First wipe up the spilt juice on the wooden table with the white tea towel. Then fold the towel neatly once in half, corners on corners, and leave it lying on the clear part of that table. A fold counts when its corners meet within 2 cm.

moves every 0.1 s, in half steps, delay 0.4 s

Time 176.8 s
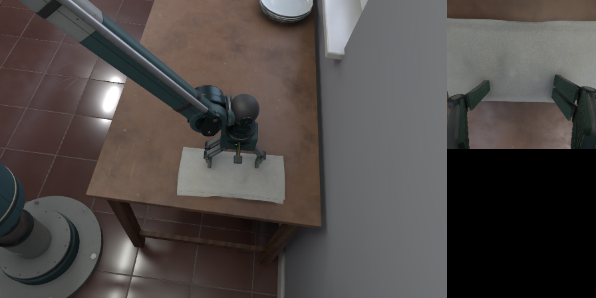C559 R525754394500600500400500508150e418569381

R467506594
R467506594
R470506594
R473506592
R478506585
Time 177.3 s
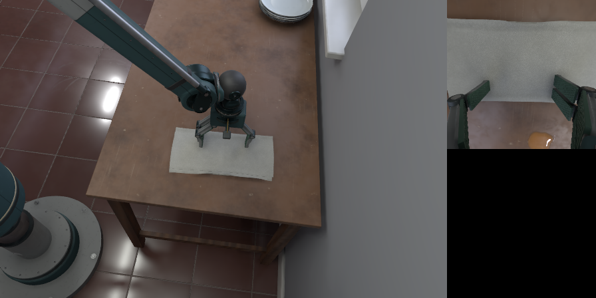C559 R516754416500600500400500508150e414567392

R483506575
R489506565
R491506556
R494506552
R494506549
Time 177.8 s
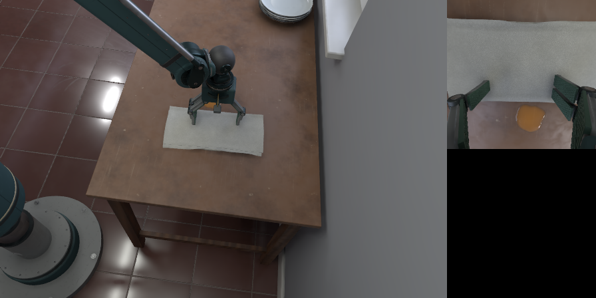C559 R509754439500600500400500507150e411567405

R495506551
R498506551
R500506550
R500506550
R500506550
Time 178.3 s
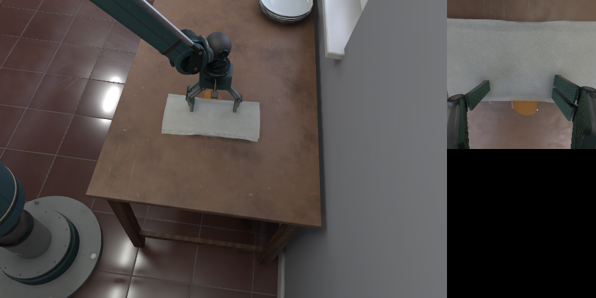C559 R507754454500600500400500507150e409568412

R500506550
R500506550
R501506549
R504506549
R502506550
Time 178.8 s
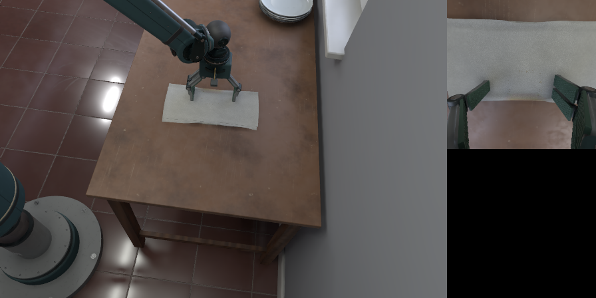C559 R507754467500600500400500507150e408570419

R502506550
R504506549
R505506551
R502506550
R502506550
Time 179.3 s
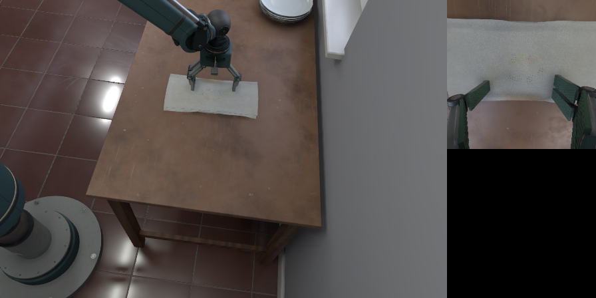C559 R507754480500600500400500508150e408573425

R504506549
R502506550
R502506550
R504506552
R505506558
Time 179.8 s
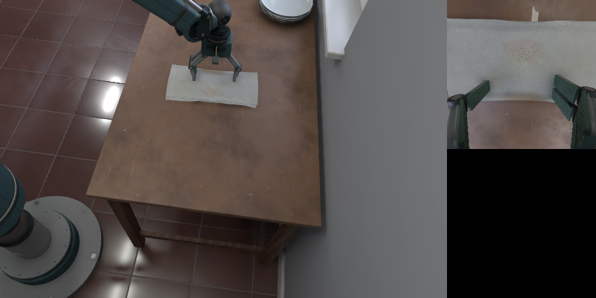C559 R508754493500600500400500507150e408577431

R504506566
R503506572
R504506579
R505506571
R503506555
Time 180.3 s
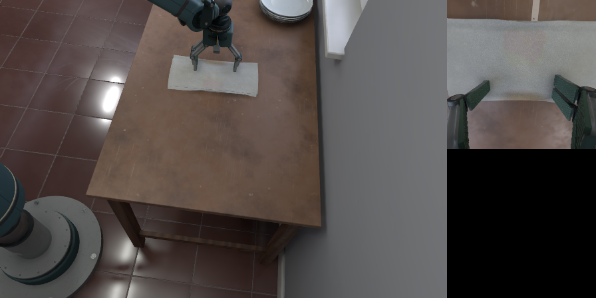C559 R509754507500600500400500508150e407582437

R500492534
R497472517
R489454506
R477446502
R478458501
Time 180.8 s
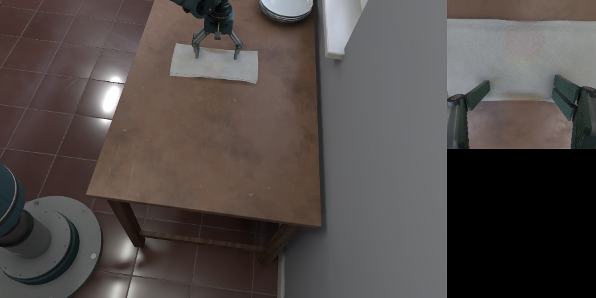C559 R510754524500600500400500507150e407589446

R490480500
hold
hold
R497500500500500500460
R478500494499498498460
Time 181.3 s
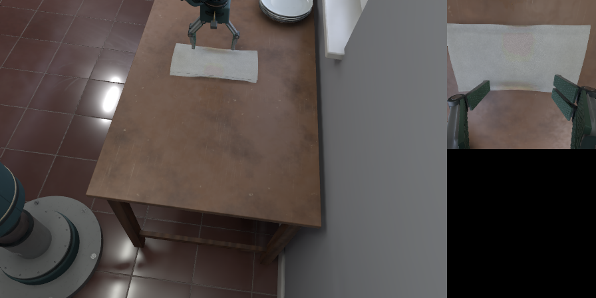C559 R506743525501600501400501508150e402581444

R453500487499498496460
R430500482498498494460
R413498477498498494460
R404498474498498494460
R403500472498498494460
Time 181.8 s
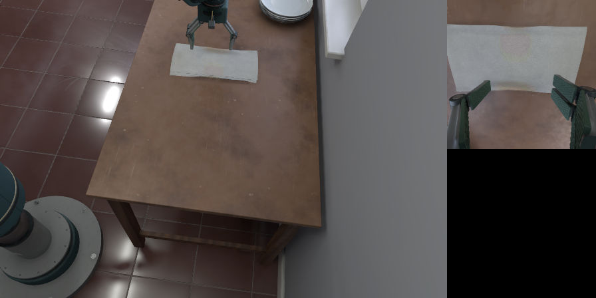C559 R503743524502600500400502507140e401579444

R409506475498498497461
R419514478
R443524487
R470530493
R488528497
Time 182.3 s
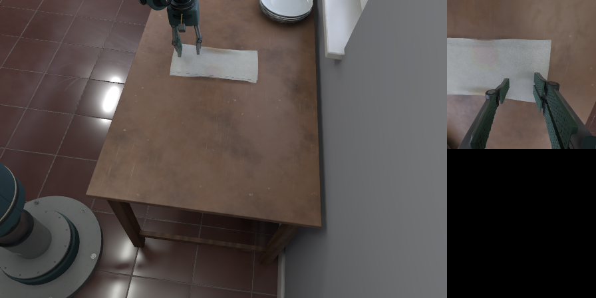C559 R478743517510600501401510505057e387565442

R494520499
hold
hold
R499506498500500500460
R499506498500500500460
